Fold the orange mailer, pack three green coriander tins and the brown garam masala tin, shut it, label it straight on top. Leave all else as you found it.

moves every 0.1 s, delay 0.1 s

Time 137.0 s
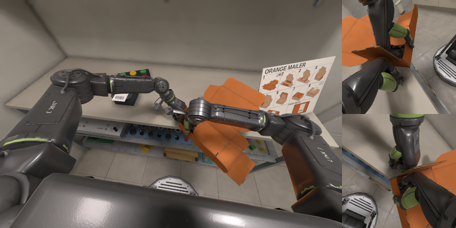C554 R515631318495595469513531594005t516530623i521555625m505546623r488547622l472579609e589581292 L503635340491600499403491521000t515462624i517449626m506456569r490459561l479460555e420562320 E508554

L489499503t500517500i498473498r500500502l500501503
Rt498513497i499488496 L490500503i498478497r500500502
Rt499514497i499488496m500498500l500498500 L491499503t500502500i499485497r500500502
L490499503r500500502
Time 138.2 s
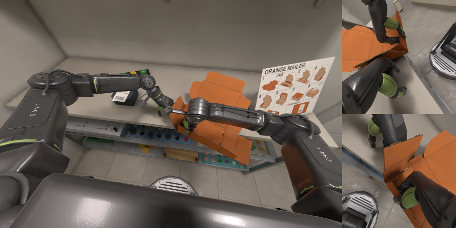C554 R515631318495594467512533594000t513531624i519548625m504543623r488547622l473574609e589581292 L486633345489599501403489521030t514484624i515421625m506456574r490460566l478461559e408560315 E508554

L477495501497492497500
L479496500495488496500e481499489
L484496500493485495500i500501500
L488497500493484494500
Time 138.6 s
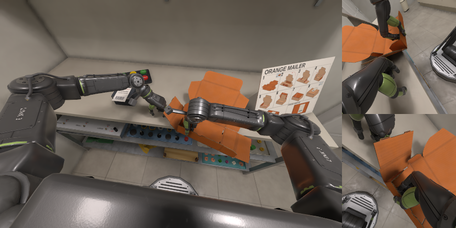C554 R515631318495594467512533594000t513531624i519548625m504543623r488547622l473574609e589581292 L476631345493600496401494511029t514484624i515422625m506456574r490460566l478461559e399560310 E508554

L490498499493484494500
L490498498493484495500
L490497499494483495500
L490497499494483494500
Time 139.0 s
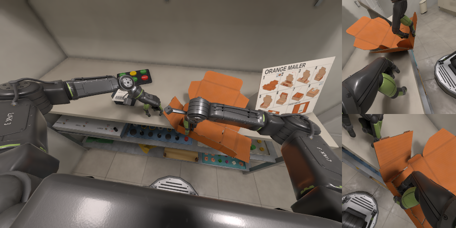C554 R515631318495594467512533594000t513531624i519548625m504543624r488547622l473574609e589581292 L472631345504599485401502487029t514484624i515423625m506456574r490460566l478461559e392561305 E508554

L490498498493484494500
L489498498493484494500
L489498499494484494500e487498487
L490498498494484494500
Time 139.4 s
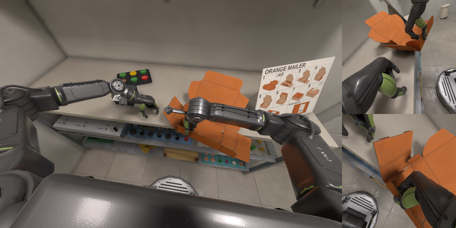C554 R515631318495594467512533594000t513531624i519548625m504543624r488547622l473574609e589581292 L467630345518596478408509462029t514484624i515423625m506456574r490460566l478461559e385562299 E508554

L490498498493484494500
L490499497493483494500
Rt503515496l500499500 L490498498493483495500
L490498498493484495500
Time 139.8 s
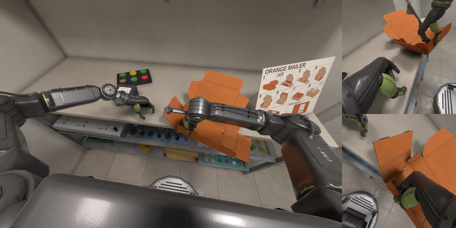C554 R515631318495594467512533594000t513531624i519548625m504543624r488547622l473574609e590581292 L463629344533591475421512440029t514484624i515423625m506456574r490460566l478461559e380562292 E508554

L490498498494484494500
L490498497494484494500
L490498497493484494500
L490498497493484494500
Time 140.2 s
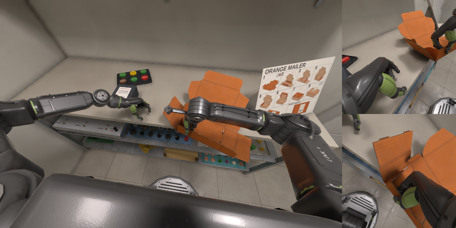C554 R515631318495594467512533594000t514531624i519548625m504543624r488547622l473573609e590581292 L459628344547585476439511421029t514484624i515423625m506456574r490460566l478461559e375562286 E508554

L490498498493484495500
L490498498494484495500
L491498497494484494500
L491498496493484494500
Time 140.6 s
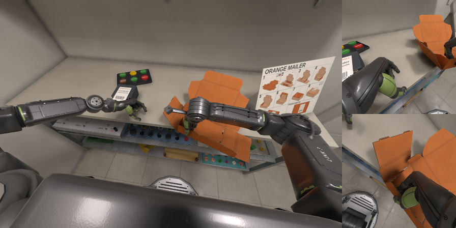C554 R515631318495594467512533594000t514531624i519548625m504543623r488547622l473573609e590581292 L455628343559578481461507408029t514484624i515423625m506456574r490460566l478461559e372560280 E508554

L491498497494485495500
L492498498495487496500
L496498498497492497500
hold
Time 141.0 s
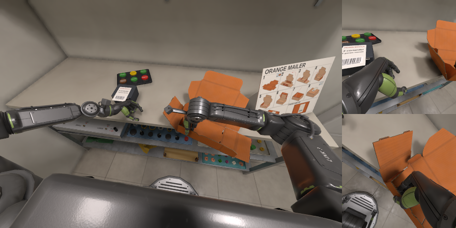C554 R515631318495594467512533594000t514531624i519548625m504543624r488547622l473573609e590581292 L451627343569571488483500401029t514484624i515423625m506456574r490460566l478461559e369558275 E508554

hold
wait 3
L501498498
hold
hold
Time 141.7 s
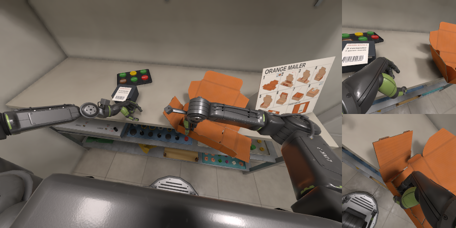C554 R515631318495594467512533594000t514531624i519548625m504543624r488547622l473573609e590581292 L451627343570570489485500401029t514484624i515423625m506456574r490460566l478461559e369558274 E508554

hold
R493499500502496500500
R486499501503492500500
R483499502504491500500
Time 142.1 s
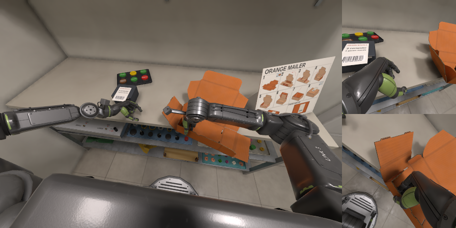C554 R513631318496595469508531595000t514531624i519548625m504543623r488547622l473573609e589581293 L451627342570570489485500401029t514484624i515423625m506456574r490460566l478461559e369558274 E508554

R483499502505491500500
R483499502505491500500
R484499502504490500500
R484499502504490500500
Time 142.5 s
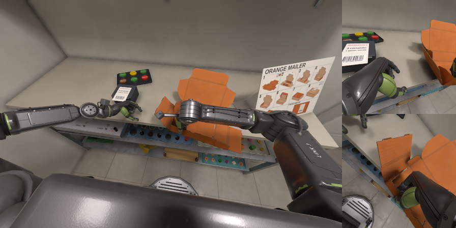C554 R506631320501597475495525597000t515532624i519548625m504543623r488547622l473573609e584581295 L451627342570570489485500401029t514484624i515423625m506456574r490460566l478461559e369558274 E508554

R484499502505491500500
R484499502505491501500
R485499502504491501500
R491499501502494501500t499516495l500499500
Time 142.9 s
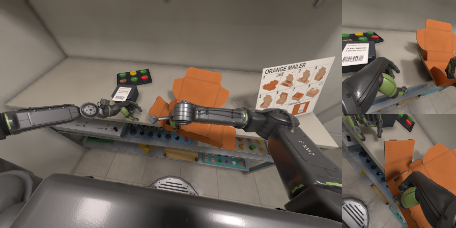C554 R499631322503598482482518597000t516531624i519548625m504542623r488547622l473573609e579581297 L451627342570570489485500401029t514484624i515423625m506456574r490460566l478461559e369558274 E508554

hold
hold
hold
hold
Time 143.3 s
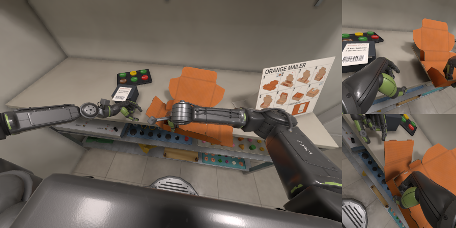C554 R497631322504598483478517596000t516531624i519548625m504542623r488547622l473572609e578581298 L451627342570570489485500401029t514484624i515423625m506456574r490460566l478461559e369558274 E508554

hold
R500499498503495501500
R499499496506490502500e508497498
R499499495507488502500
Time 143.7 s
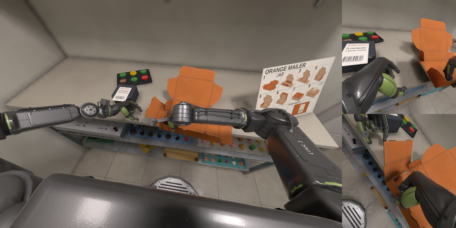C554 R497631322503599486474514595000t516531624i519549625m504542623r488547622l473572609e579581298 L451627342570570489485500401029t514484624i515423625m506456574r490460566l478461559e369558274 E508554

R500499496506489502500
R500500497504493501500
R500500498t498515495l500499500
hold
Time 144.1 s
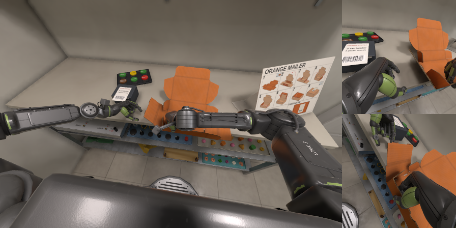C554 R496631321503600494462506592000t516531624i519549625m504542623r488547622l473572609e582580297 L451627342570570489485500401029t514484624i515423625m506456574r490460566l478461559e369558275 E508554

hold
hold
R501500498t498510497i501492497
Rt499503499i500498499
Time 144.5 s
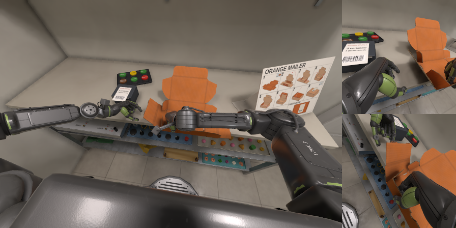C554 R496631321503600494462507592000t516532624i519549625m504542623r488547622l472571609e582581297 L451627342570570489485500401029t514484624i515423625m506456574r490460566l478461559e369558274 E508554

R501499497t500499500i499501500m500501500r500501500l500502500
R500499497t500497500i499506501m500504500r500504500l500504500
R500499497t500496500i499507501m500508501r500507500l500506500
R501499497t499484500i500526500m499527503r500527502l500516500
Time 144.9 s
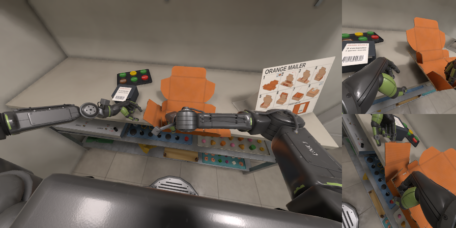C554 R496631320503600494462507592003t516528624i519549625m504544623r488549622l472574609e582581296 L451627342570570489485500401029t514484624i515423625m506456574r490460566l478461559e369558274 E508554

R503498497499503500500t499469499i501540497m499537503r499529501l500523497
R505498497499506500500t499464499i501544497m500539502r500534500l500524494
R507497497499508500500i502537498m500537501r501532499
R508497498498510500500t500486498r501527499l500508496
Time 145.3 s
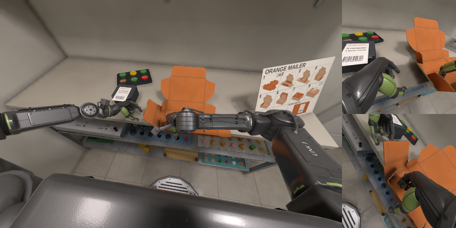C554 R497631319502600493467508594077t515496625i519592624m504584626r487583623l472599605e582581296 L451627342570570489485500401029t514484624i515423625m506456574r490460566l478461559e369558274 E508554

R509497498498510500500m500517499r500517499
R509497498498510499500r500508499l500503498
R509497498498510499500r500503499
R509498499498509500500
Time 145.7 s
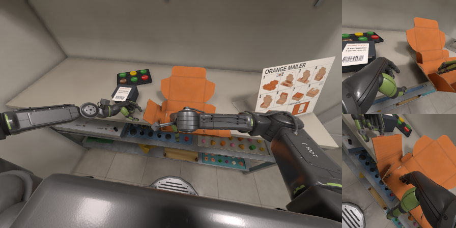C554 R501630319502599489482511598096t515488623i521606624m504606626r488606622l472603603e582582296 L451627342570570489485500401029t514484624i515423625m506456574r490460566l478461559e369558274 E508554

R510498499499508500500
R511498498499508500500e504498499
R511498498499508500500
R511499499499508500500
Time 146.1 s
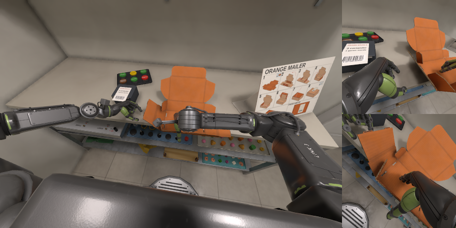C554 R505629318500599487495513599096t515488623i521606624m504606626r488607622l473601604e583582295 L451627342570570489485500401029t514484624i515423625m506456574r490460566l478461559e369558274 E508554

R511499499499507500500
R512498499498507500500
R511498499498507500500
R511498499499507500500
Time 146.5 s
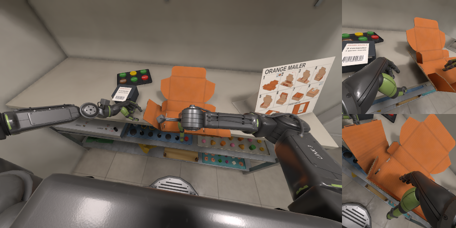C554 R510629318499599485506515599096t515488623i521606624m504606626r488607622l473601604e585583294 L451627342570570489485500401029t514484624i515423625m506456574r490460566l478461559e369558274 E508554

R511498499499508500500
R510498499499507500500
R507499499
R503499499500501500500
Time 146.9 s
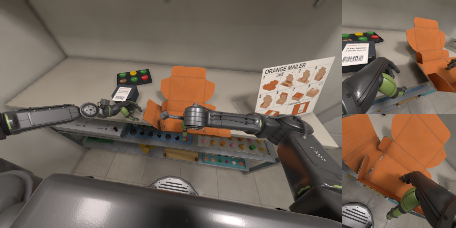C554 R514629318497599483516517597096t515488623i521606624m504606626r488607622l473602604e587583293 L451627342570570489485500401029t514484624i515423625m506456574r490460566l478461559e369558274 E508554

hold
hold
hold
R501503500500498500500 L507501499500499501500
R501507501500496500500 L516503499
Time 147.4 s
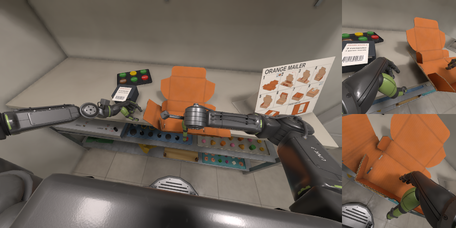C554 R514629318497599483516517597096t515488623i521606624m504606626r488607622l473602604e588583293 L451627342570570489485500401029t514484624i515423625m506456574r490460566l478461559e369558274 E508554

R502509502500496500500 L519502500500499501500
R502505501 L517502500500498502500e517474531
L516503500500497502500e517484526
L512504498500498502500e512494517
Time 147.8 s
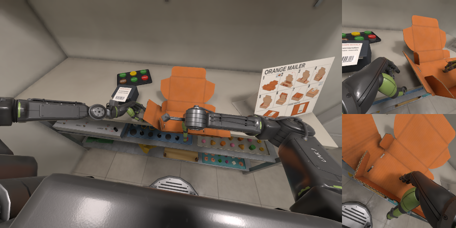C554 R514632319498599483512517598096t515488623i521606624m504606626r488607622l473602604e588584291 L458629343569571491488499401029t514484624i515423625m506456574r490460566l478461559e374550285 E508554

Le505498507
R500498499 L501498499
hold
hold
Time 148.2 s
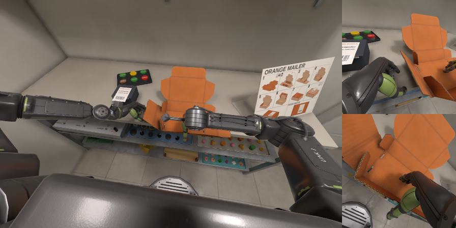C554 R514632319498599483512517598096t515488623i521606624m504606626r488607621l473602603e588584292 L460630343569572492489499401029t514484624i515423625m506456574r490460566l478461559e378548290 E508554

hold
hold
Rl499502499
R501499499
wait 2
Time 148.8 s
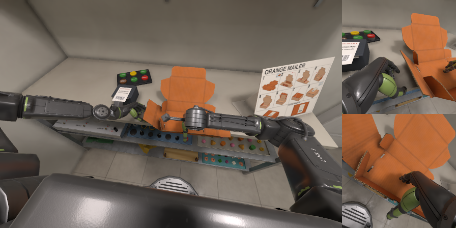C554 R514632319498599483512517598096t515488623i521606624m504606626r488607621l472604602e588584291 L460630343569572492489499401029t514484624i515423625m506456574r490460566l478461559e378548290 E508554

R501500499
R501503499
R501505499
R501506499
R501507498
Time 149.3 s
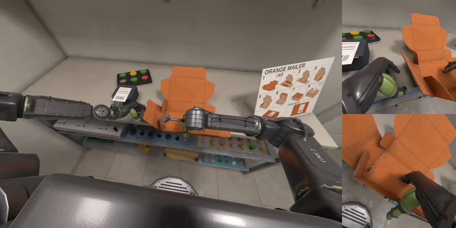C554 R514633319498599483512517598096t515488623i521606624m504606626r488607621l472604602e588585291 L460630343569572492489499401029t514484624i515423625m506456574r490460566l478461559e378548290 E508554

R501510498499499500500
R501512498m501502500
R502513497
R501513497m501504501
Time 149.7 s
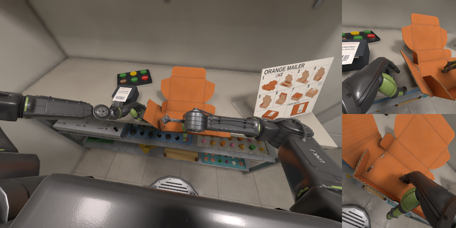C554 R514634321498599487511513598096t515488623i521606624m503604624r488607621l472604602e588585292 L460630343569572492489499401029t514484624i515423625m506456574r490460566l478461559e378548291 E508554

R501514497m501505502
R501514496
R502514496m502506502
Rm502507502
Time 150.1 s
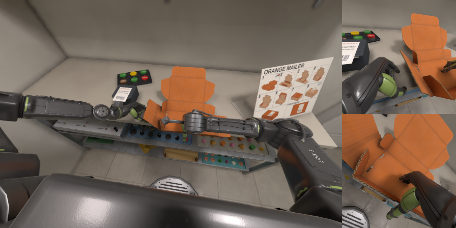C553 R514635321499599489512511599096t515488623i521606624m503603624r488607622l472604602e588586292 L460630344569572492489499401029t514484624i515423625m506456574r490460566l478461559e378548291 E508554

Rm502507503
Rm503508503
Rm503509503
R501516497m503510502
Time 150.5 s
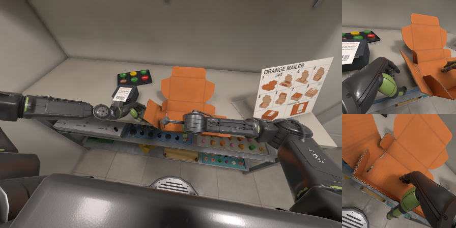C553 R514635321499599490512510599096t515488623i521606624m504603625r488607622l472604602e588586292 L460630344569572492489499401029t514484624i515423625m506456574r490460566l478461559e378548291 E508554

R501517497m503511501
Rm503512500
Rt500502501m503513500
Rt501506501m502507500
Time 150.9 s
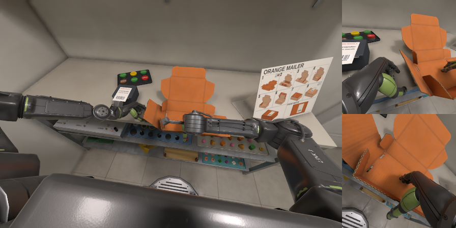C553 R514635322499600490512510599096t515488623i521606624m504603626r488607622l472604602e588586292 L460630344569572492489500401029t514484624i515423625m506456574r490460566l478461559e378548291 E508554

Rt502513503m502507501
Rt501513503
Rt501513503
Rt500513503
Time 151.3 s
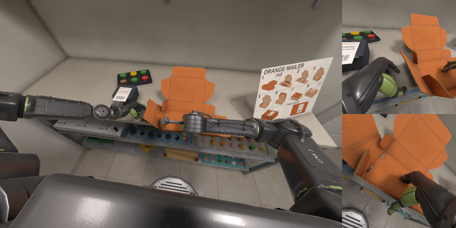C553 R514635321499600490512510599091t517498626i521606624m503603625r488607622l472604602e588586292 L460630344569572492489500401029t514484624i515423625m506456574r490460566l478461559e378548291 E508554

Rt499514502m501504501
Rt499514502
Rt499514501
Rt501513501
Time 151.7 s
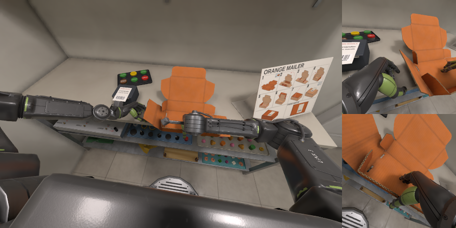C553 R514635321499600490512510599077t516513628i521606624m503603624r488607622l472604602e588586292 L460630344569572492489499401029t514484624i515423625m506456574r490460566l478461559e378548291 E508554

Rt502513500
hold
hold
hold
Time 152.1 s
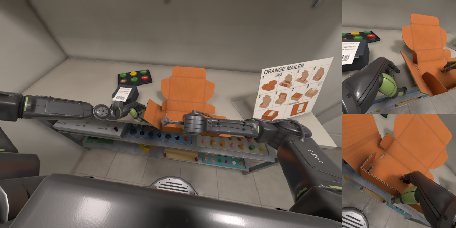C553 R514635321499600490512510599065t517525628i521606624m503603624r488607622l472604602e588586292 L460630344569572492489499401029t514484624i515423625m506456574r490460566l478461559e378548291 E508554

R503513499486500502500
R503510501479500503500
R503509502477499503500
R502509501478499503500
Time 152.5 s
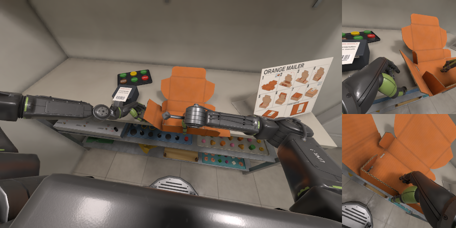C553 R514633322497598479512521597064t518525628i521606624m503603624r488607621l472604602e588585293 L460630344569572492489500401029t514484624i515423625m506456574r490460566l478461559e378548291 E508554

R502511499483500502500
R502513497488500502500
hold
Rm501503502 L501500501
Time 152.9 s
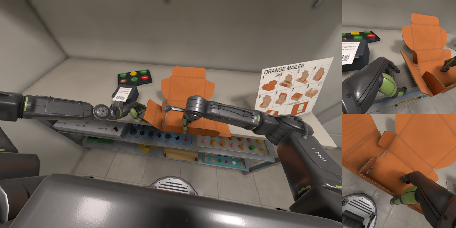C553 R514632323496595469511532594069t518520628i521606624m503603624r488607621l472604602e587583294 L460630344569572492489499401029t514484624i515423625m506456574r490460566l478461559e378548291 E508554

hold
R502515496
R502516496
hold
hold
Rm501502502
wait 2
Rt500498500
hold
Rm500501501
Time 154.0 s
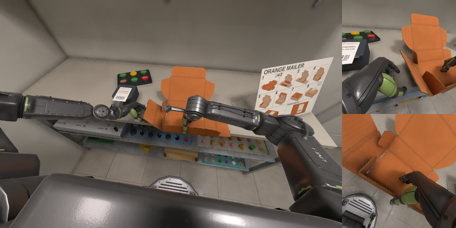C553 R514632323496595469511531594070t518518628i520605624m503602623r488607621l472604602e588583294 L460630344569572492489499401029t514484624i515423625m506456574r490460566l478461559e378548291 E508554

hold
Rt499501500
Rt499500500i500501500
Rm501502501
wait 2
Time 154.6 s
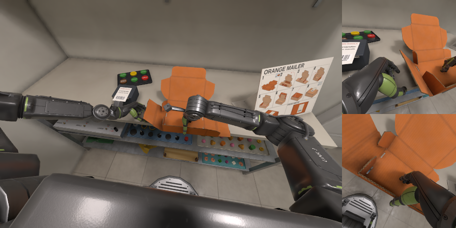C553 R514632323495595469511531594072t517516628i520605624m502601623r488607621l472604602e588584293 L460630344569572492489499401029t514484624i515423625m506456574r490460566l478461559e378548291 E508554

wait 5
R502517495
hold
hold
L505501507500502499500
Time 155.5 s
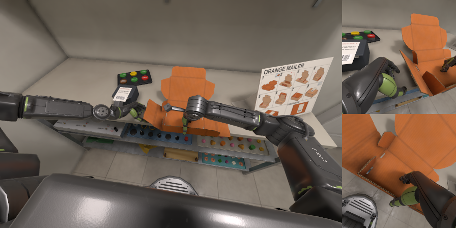C553 R514632323495595469511531594072t517515628i520605624m502601623r488607622l472604602e588584293 L460630344569572492489499401029t514484624i515423625m506456574r490460566l478461559e378548291 E508554

L510501513501504499500
L512502516502505499500
L512501516502506498500
L511502515501505498500
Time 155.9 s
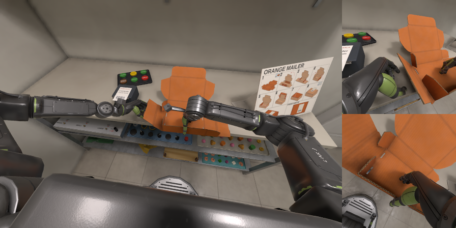C553 R514632323495595469511531594072t517515628i520605625m502601623r488607622l472604602e588584293 L464631348569571489483502402029t514484624i515423625m506456574r490460566l478461559e378553293 E508554

R502516494 L510502515501504499500
L512501515502505499500
L511501515502505498500
L512500515499506499500
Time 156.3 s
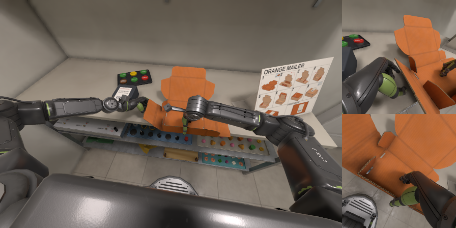C553 R514632323495595469511531594073t517515628i520605624m502601623r488607621l472604602e588584293 L468631354569570485475504403029t514484624i515423625m506456574r490460566l478461559e380564293 E508554

L513499516495508501500
L514497516492510503500
L515498515489511504500
L515497515488511505500
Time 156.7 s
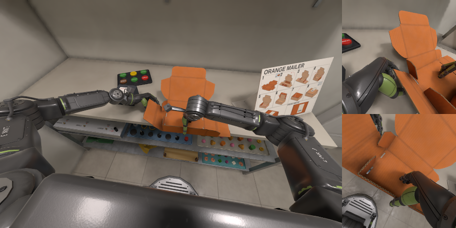C553 R514632323495595469511531594073t517515628i520605624m502601623r488607621l472604602e588584293 L473631360565570470463495407029t514484624i515423625m506456574r490460566l478461559e386570298 E508554

L515497514489511505500
L516497511490510504500
L517498507491509503500
L518498503492508502500e527498518
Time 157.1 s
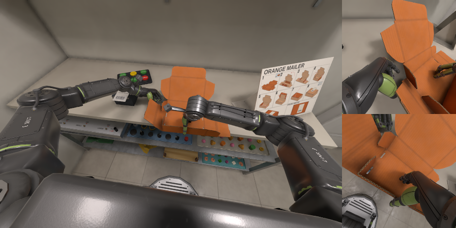C553 R514632323495595469511531594073t517515628i520605624m502601623r488607621l472604602e588584293 L479630364555566449449478417029t514484624i515423625m506456574r490460566l478461559e398570309 E508554

L518498500493507501500t501500500
L516497495496505499500
L513495491500504496500i501499501
L509494485505502493500
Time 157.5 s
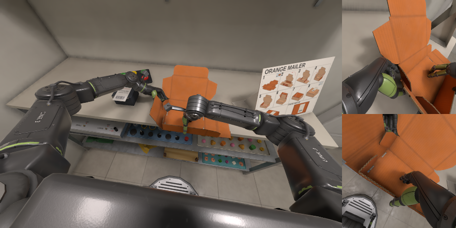C554 R514632323495595469512531594074t517515628i519606624m502602623r488607621l472604602e588583293 L485628363551562440443472423029t514484624i514423625m506456574r490460566l478461559e407570314 E508554

L507493480507500490500t502500500
L507493477508500489500
L507492478508499489500i503498501
L509492481506493491500i503498500
